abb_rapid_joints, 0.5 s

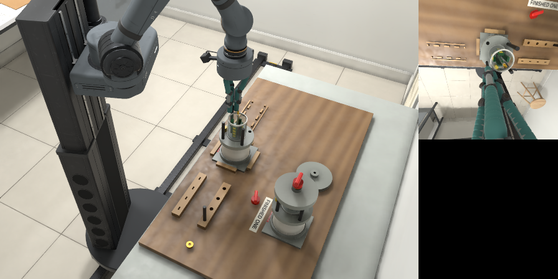R joints 62 -84 27 123 -9 34 -13, 420 -23 193, 0 0 -100, 46 -89 0, 8. Torso joints 907. Base. Camera 482 -1013 1070, -9 69 -72, 99 13 0
MoveAbsJ [61.5,-83.6,27.2,123.5,-9.0,33.9,-13.5], vmax, fine, tool0;
g_MoveTo 8.4;
Set_torso [907.5];
Set_base [0.0,0.0,0.0];

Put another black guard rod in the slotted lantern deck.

MoveAbsJ [62.0,-84.1,29.6,123.9,-8.1,30.6,-12.5], vmax, fine, tool0;
g_MoveTo 0.0;
Set_base [-0.1,-0.2,0.0];
